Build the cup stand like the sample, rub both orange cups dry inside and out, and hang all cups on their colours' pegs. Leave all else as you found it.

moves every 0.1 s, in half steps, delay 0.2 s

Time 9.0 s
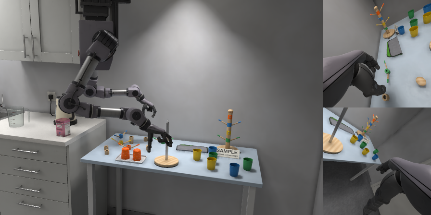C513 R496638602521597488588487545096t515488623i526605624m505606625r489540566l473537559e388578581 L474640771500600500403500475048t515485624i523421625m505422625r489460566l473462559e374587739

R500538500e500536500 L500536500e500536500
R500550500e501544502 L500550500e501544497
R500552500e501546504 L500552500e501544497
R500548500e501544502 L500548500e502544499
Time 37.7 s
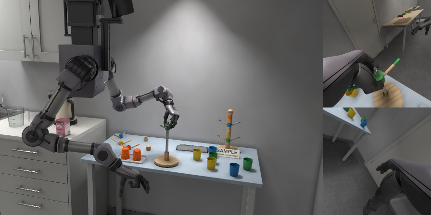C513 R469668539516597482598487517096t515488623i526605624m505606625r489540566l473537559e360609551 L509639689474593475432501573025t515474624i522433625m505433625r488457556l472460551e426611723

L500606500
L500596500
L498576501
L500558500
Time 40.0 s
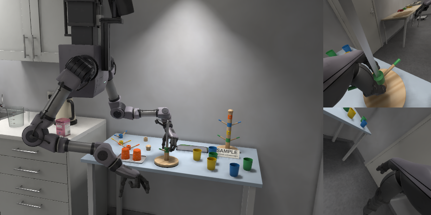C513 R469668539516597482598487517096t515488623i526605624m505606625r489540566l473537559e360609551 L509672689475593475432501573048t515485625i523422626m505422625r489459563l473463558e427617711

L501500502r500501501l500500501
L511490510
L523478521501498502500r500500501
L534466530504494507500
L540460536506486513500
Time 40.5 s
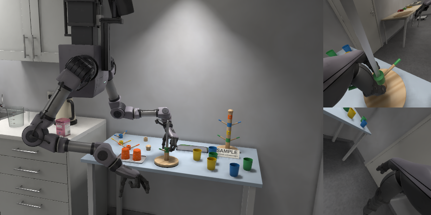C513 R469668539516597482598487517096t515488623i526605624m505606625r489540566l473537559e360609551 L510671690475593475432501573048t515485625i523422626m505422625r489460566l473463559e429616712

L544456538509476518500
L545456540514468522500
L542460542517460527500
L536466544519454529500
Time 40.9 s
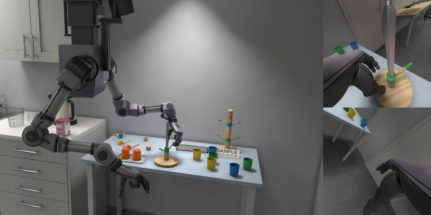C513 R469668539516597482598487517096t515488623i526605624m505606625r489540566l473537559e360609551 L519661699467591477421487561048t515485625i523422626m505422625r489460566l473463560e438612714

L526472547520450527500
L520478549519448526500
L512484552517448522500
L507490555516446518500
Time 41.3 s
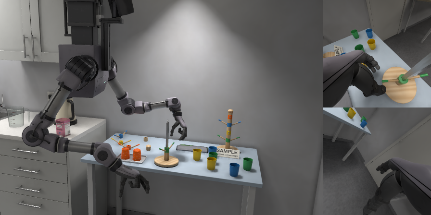C513 R469668539516597482598487517096t515488623i526605624m505606625r489540566l473537559e360609551 L524655707458587475411466532048t515485625i523422626m505422625r489460566l473463560e445609714

L502496558518446517500
L497504562519444514500
L491508563519444511500
L484514568518444510500
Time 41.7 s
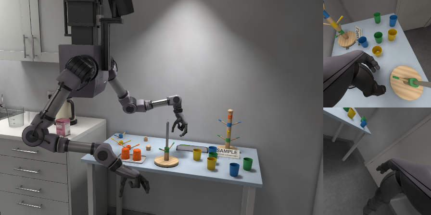C513 R469668539516597482598487517096t515488623i526605624m505606625r489540566l473537559e360609551 L526653719457585469412453492048t515485625i523422626m505422625r489460566l473463560e445608716

L479516571519444507500
L474520574519444504500
L467524578522444500500
L461528580522444497500
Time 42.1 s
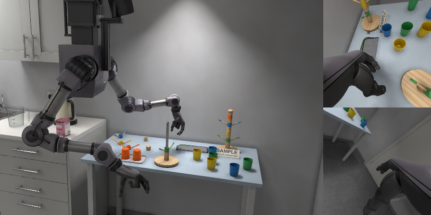C513 R469668539516597482598487517096t515488623i526605624m505606625r489540566l473537559e360609551 L523656733466587464427452452048t515485625i523422626m505422625r489460566l473463560e440608721

L454528583523444495500
L447528587523444492500
L442528590526448488500
L436528589526450485500
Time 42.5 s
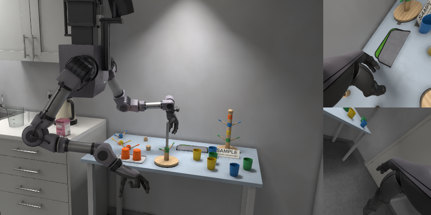C513 R469668539516597482598487517096t515488623i526605624m505606625r489540566l473537559e360609551 L515662750482593468453463420048t515485625i523422626m505422625r489460566l473463560e429608727

L426528591529450481500
L417526589528452477500
L408526586527456473500
L403522578524462470500
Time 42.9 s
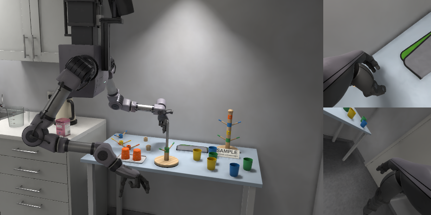C513 R469668539516597482598487517096t515488623i526605624m505606625r489540566l473537559e360609551 L502668770502599483482484403048t515485625i523422626m505422625r489460566l473463560e413605734

L396520563519468466500
L390520550514474462500
L395520533509480466500
L409518521503484472500
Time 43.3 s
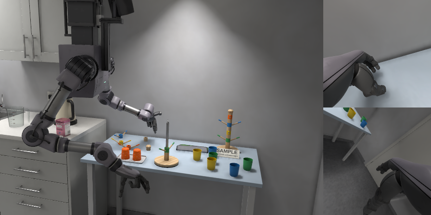C513 R469668539516597483598487517096t515488623i526605624m505606625r489540566l473537559e360609551 L482672785526596502506501400048t515485625i523422626m505422625r489460566l473463560e393595742

L434512509500490478500
L459506503498494487500
L479504501498498494500
L493502500
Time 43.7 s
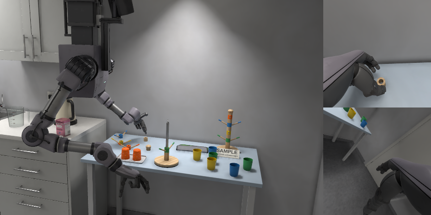C513 R469668539516597482598487517096t515488623i526605624m505606625r489540566l473537559e360609551 L465675789543590508516501401048t515485625i523422626m505422625r489460566l473463560e382588744

hold
L500500500500498500500
hold
L500500500
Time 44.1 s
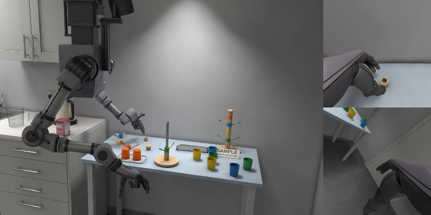C513 R469668539516597482598487517096t515488623i526605624m505606625r489540566l473537559e360609551 L464676789544589508516500401048t515485625i523422626m505422625r489460566l473463560e381587744

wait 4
L501500497
hold
hold
hold
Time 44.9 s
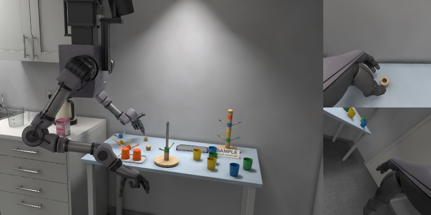C513 R469668539516597482598487517096t515488623i526605624m505606625r489540566l473537559e360609551 L464676789544589508517500401048t515485625i523422626m505422625r489460566l473463560e381587744

L503516505
L508532509500498500500
L513546508
L514550507500498500500
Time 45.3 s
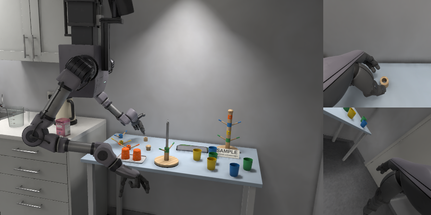C513 R469668539516597482598487517096t515488623i526605624m505606625r489540566l473537559e360609552 L464679790544589508517500402048t515485625i523422626m505422625r489460566l473463560e383591741

L513546506500498500500
L511540502
L508528502
L504518502
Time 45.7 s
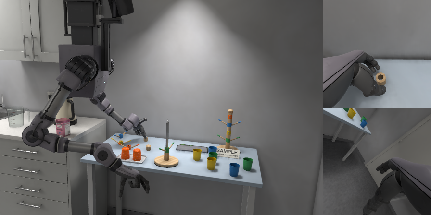C513 R469668539516597482598487517096t515488623i526605624m505606625r489540566l473537559e360609552 L467688791544589508519500402048t515485625i523422626m505422625r489460566l473463560e389601734

L501508502
hold
hold
hold
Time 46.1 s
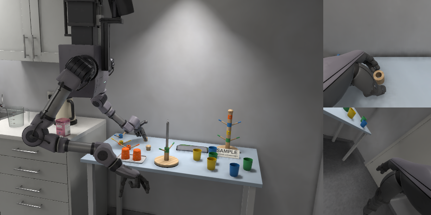C513 R469668539516597482598487517096t515488623i526605624m505606625r489540566l473537559e360609551 L468691791544589508519500402048t515485625i523422626m505422625r489460566l473463560e390603732

L500500500t500496500i500504500m500503500
L500502500t500494500i499505500m500505500
L501504502i499505500
L503504501t500495500i499506500m500505500
L502504499t500495500i499506500m500505500
L500504500t500495500i499506500m500505500
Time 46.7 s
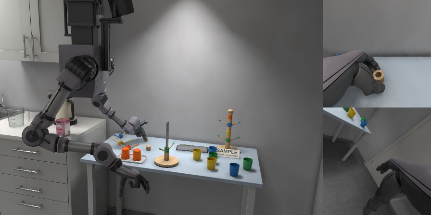C513 R469668539516597482598487517096t515488623i526605624m505606625r489540566l473537559e360609551 L468691791544589508519500402037t515479625i523427626m505427625r489460566l473463560e391604732

Lt500495500i499506500m500505500
Lt500495500i499506500m500505500
Lt500499500i500502500m500505500
Lt500498499i500502499m500501500
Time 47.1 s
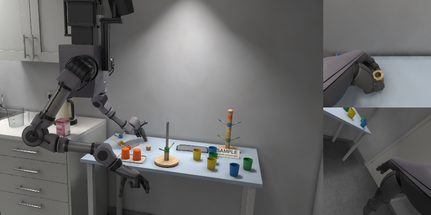C513 R469668539516597482598487517096t515488623i526605624m505606625r489540566l473537559e360609551 L468692791544589508519500402026t515475625i522434626m505433625r489460566l473463560e391604732

Lt501493498i500504499m500501499r500500499l500500499
Lt501487497i500506498m500503498r500500497l500500498
Lt501486497i499507498m500505498l500500497
Lr500500497
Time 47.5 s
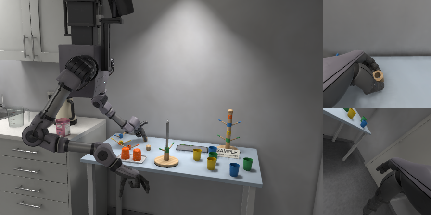C513 R469668539516597482598487517096t515488623i526605624m505606625r489540566l473537559e360609551 L468692791544589508519500402025t515474624i522435626m505434625r489460565l473462559e391604732

Lt501488497r500500497l500500498
Ll500500498
Lr500500497l500500498
L502496499
L507472500r500499497l500499498
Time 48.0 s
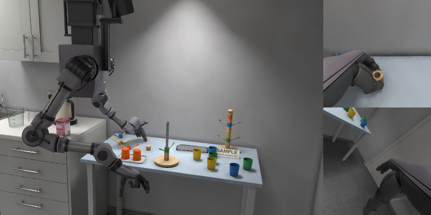C513 R469668539516597482598487517096t515488623i526605624m505606625r489540566l473537559e360609551 L468692791544589508519500402024t515473624i522435625m505434625r489460561l473462555e391604732

L518444498497504502500
L535426492491510508500
L555420481487518513500r500499498l500499498
L577422464480530518500
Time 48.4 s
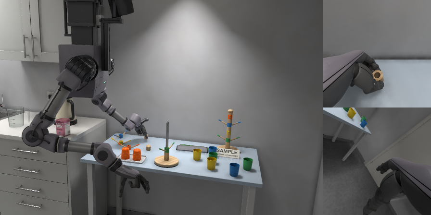C513 R469668539516597482598487517096t515488623i526605624m505606625r489540566l473537559e360609551 L471682791543590505516498401024t514473624i522435625m505434625r488459558l473462553e389598738

L588430448475540521500
L588436433472546523500
L580442422473552520500t502489497r500499499l500499499
L567446416473556517500
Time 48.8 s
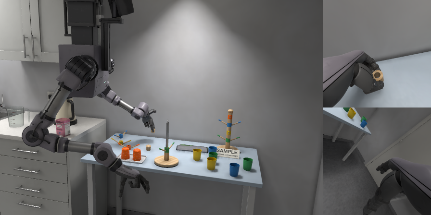C513 R469668539516597482598487517096t515488623i526605624m505606625r489540566l473537559e360609551 L488668780528594481492483402024t514473624i522435625m505434625r488458556l472461552e396587749

L556448411474558515500
L548448409476558511500
L543448408478560507500
L535450411479560504500
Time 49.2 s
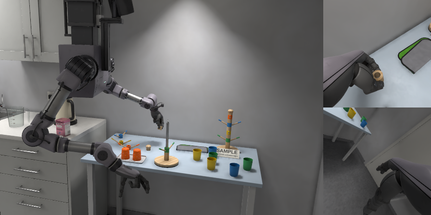C513 R469668539516597482598487517096t515488623i526605624m505606625r489540566l473537559e360609552 L499657760505590458457464417024t515473624i522435625m505434625r488457556l472460551e405582754

L529450412481560500500
L524448413482560498500
L521450415482560495500
L519450419483560492500
